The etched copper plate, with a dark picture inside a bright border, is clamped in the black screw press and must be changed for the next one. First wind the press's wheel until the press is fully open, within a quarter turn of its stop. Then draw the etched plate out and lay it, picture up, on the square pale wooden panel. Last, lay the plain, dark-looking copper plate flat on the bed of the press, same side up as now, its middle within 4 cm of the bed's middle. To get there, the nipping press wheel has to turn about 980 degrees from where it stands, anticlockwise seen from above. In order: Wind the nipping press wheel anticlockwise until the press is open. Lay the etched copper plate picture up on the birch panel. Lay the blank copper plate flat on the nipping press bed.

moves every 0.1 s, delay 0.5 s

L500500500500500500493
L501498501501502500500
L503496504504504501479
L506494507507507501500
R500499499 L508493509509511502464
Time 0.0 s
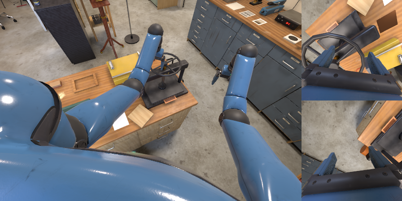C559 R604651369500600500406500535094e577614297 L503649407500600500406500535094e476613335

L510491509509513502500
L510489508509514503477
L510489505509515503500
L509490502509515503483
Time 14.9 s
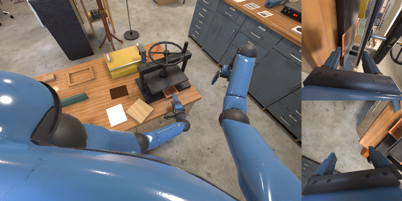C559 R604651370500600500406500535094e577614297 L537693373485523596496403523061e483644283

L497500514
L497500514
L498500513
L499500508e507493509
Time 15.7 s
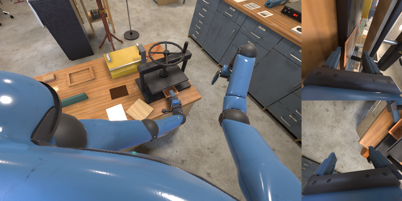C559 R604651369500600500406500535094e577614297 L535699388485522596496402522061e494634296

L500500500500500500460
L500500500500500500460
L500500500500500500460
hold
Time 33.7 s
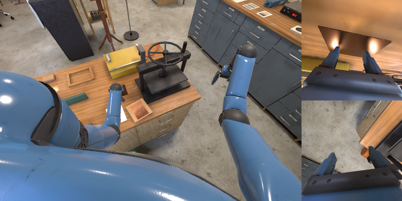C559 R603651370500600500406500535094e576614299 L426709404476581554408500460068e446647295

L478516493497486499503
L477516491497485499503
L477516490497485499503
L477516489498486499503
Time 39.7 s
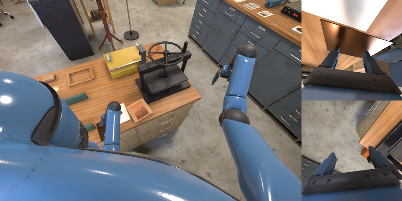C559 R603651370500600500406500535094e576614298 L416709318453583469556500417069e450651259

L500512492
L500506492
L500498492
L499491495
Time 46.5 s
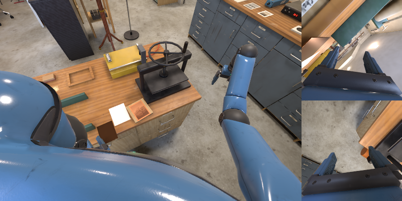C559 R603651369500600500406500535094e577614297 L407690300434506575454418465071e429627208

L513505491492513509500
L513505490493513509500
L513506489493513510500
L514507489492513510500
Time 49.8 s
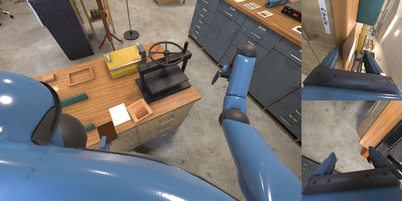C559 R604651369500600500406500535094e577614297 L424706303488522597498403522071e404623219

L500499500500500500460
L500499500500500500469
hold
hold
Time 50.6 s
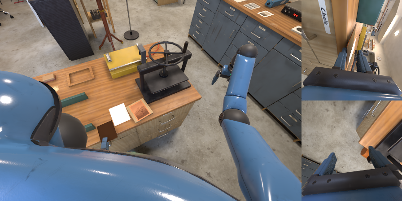C559 R604651369500600500406500535094e577614297 L424706303488522597498403522024e404623219

hold
L500492500
L500483500
L503479502
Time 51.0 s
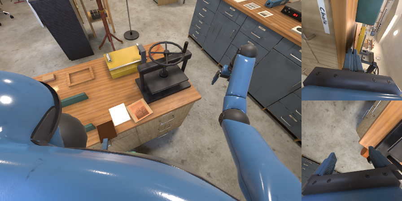C559 R604651369500600500406500535094e577614297 L424706303488521597497402521003e404623219

L508476507501501500500
L518480516502502500500
L528486525502502500500
L534490531501502500500
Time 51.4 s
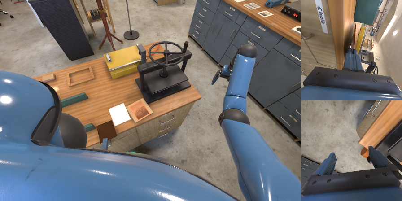C559 R604651369500600500406500535094e577614297 L424704303488522597498402522002e404622218

L533491531501503500500
L523494521
L511496509
L505497504
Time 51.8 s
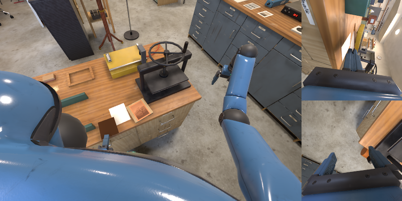C559 R604651369500600500406500535094e577614298 L430695308490523597498403523002e401618216

L506498503
L507498504
L506498504501500500500e521504487
L506498505e516503492
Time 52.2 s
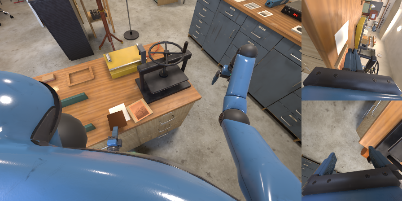C559 R604651369500600500406500535094e577614297 L441693318493523597498403523002e403624221

L505498505e506503500
L504498505501501500500e497503506
L505498505e489504513
L505496506503500499500e472504530
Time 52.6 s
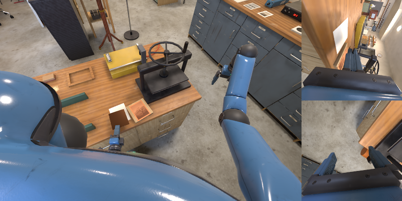C559 R604651369500600500406500535094e577614297 L444692321493523597498403522002e410626217

L507496505e459504550
L508499504500500500500e461504559
L519500510499500501500
L533498520
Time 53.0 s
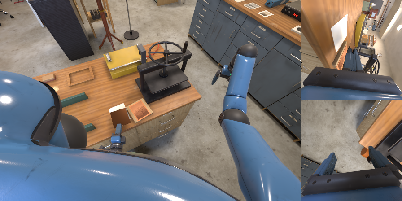C559 R604651369500600500406500535094e577614297 L446692323494522597499403522002e413627216

L541496524
L544495523501499501500
L544496522
L543497523501499500500
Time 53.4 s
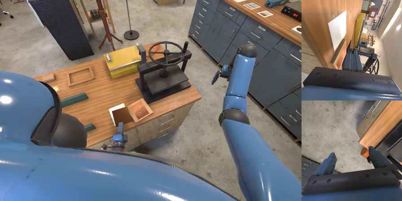C559 R604651369500600500406500535094e577614297 L450691325494522597498402522002e399629235

L542498522
L544498520500499500500
L545498518500499500500
L546498518501499500500
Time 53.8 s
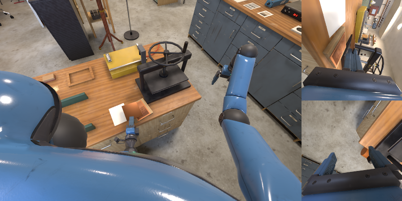C559 R603651369500600500406500535094e576614298 L468690336493522597499402522002e409638242

L546498517501499500500
L545498517501499499500
L545499517501499499500
L546499516
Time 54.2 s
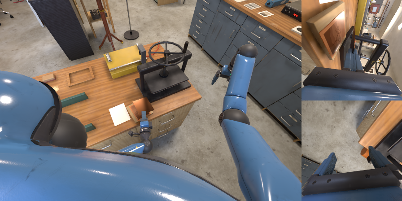C559 R604651369500600500406500535094e577614297 L487689345491522597498403522002e425646252

L547499515
L546500514
L545501514501501500500
L543501515500503500500
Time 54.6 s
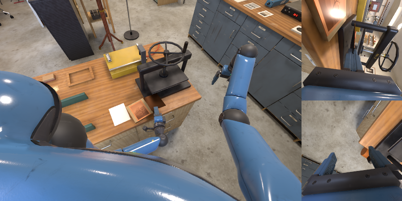C559 R604651369500600500406500535094e577614297 L507689353489522597497402521002e443651262

L534500512
L523500508500502500500
L512500504
L504499501
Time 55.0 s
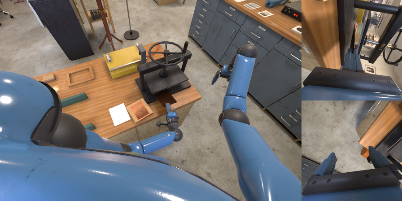C559 R603651369500600500406500535094e577614297 L528690360489521597497402521002e463650272

hold
hold
hold
hold
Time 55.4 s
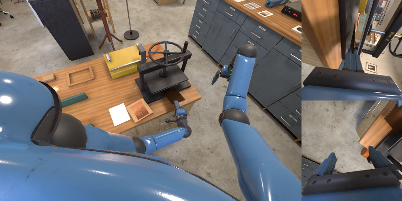C559 R603651369500600500406500535094e577614297 L541690364492522597498402522002e478646278

L495500508
L491501518
L487502527
L485502532
L483502533
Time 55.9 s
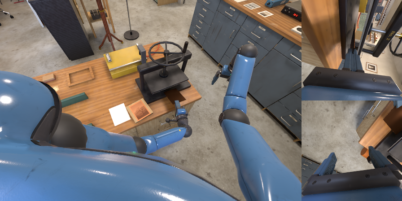C559 R603651369500600500406500535094e577614297 L542690365492522597498402522002e479645279

L484502531
L488502524
L492503515
L496505507
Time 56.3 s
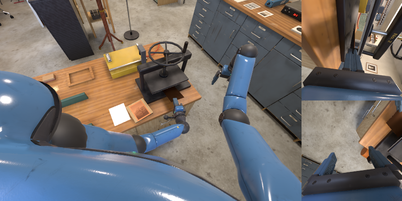C559 R603651369500600500406500535094e577614297 L539691372492522597498402522002e479645281

L499507502500501500540
L500504500500501500540
L499501499500500500540
L500500499500499500540
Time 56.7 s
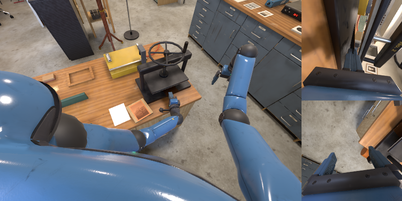C559 R604651369500600500406500535094e577614297 L532693385492522597498402522002e479644286

L500500499500500500540
L500499500500500500538
hold
hold
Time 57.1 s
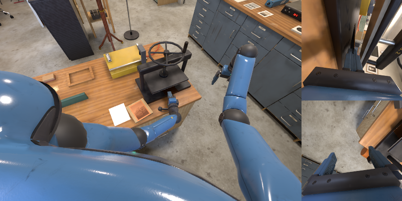C559 R603651369500600500406500535094e577614297 L531696388493522597498402522002e480643288

hold
hold
L500500499
L500503499
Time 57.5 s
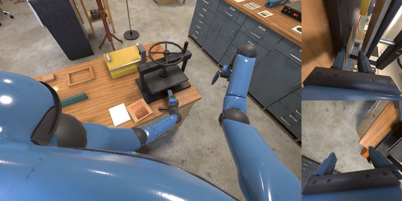C559 R603651369500600500406500535094e577614297 L531696387493522597498403522042e480643288

L500507499
L501508499
L501508497
L501506490
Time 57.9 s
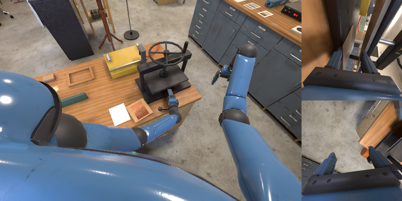C559 R603651369500600500406500535094e577614297 L531696388492522597498403522053e480643289

L502502483
L502500481
L501500484
L501500491
